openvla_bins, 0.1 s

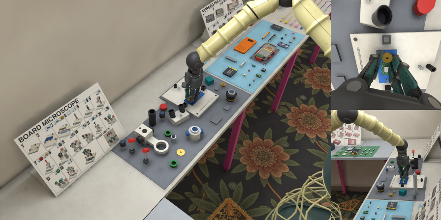R 138 -72 1644, -1 68 73, -53 -62 58, 25. Camera 1204, 0 -68 -73

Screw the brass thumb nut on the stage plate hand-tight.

129 129 127 128 156 158 35
